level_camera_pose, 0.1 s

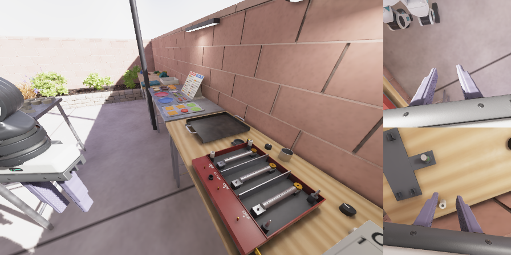R 729 430 53, -1 100 0, 14 0 99, 42. L -278 314 161, 0 100 0, -100 0 -3, 47. Base. Camera 1379, 0 52 85, 100 0 0
R682607263499600500514500599042 L430579290500600500400500497047 B500500500

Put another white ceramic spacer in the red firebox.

R689609262500600500483500599043
